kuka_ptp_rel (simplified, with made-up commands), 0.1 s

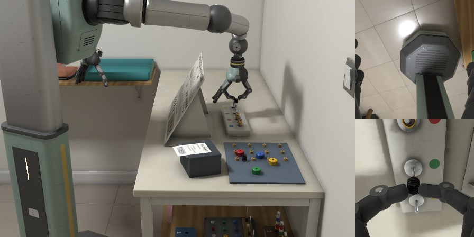R joints 76 60 -89 68 -76 -2 -18, 541 -510 93, -1 0 -100, -43 90 0, 10, tips 0 -16 129, 23 91 138, 0 12 131, -23 91 139. L joints 95 36 -116 113 -67 -5 -105, 454 171 112, 0 0 -100, 0 -100 0, 126, tips 0 76 145, 23 -74 147, 0 -74 147, -23 -74 147. Torso joints 809. Base. Camera -1170 -1075 721, 83 41 -37, 44 -90 -1

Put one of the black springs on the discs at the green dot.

R: PTP_REL {A1 0.01, A2 -0.07, A3 -0.02, A4 -0.09, A5 -0.01, A6 0.01, A7 -0.02}
R: GRIP(0.0)
L: PTP_REL {A1 -0.01, A2 0.00, A3 -0.01, A4 -0.07, A5 0.02, A6 0.03, A7 -0.06}
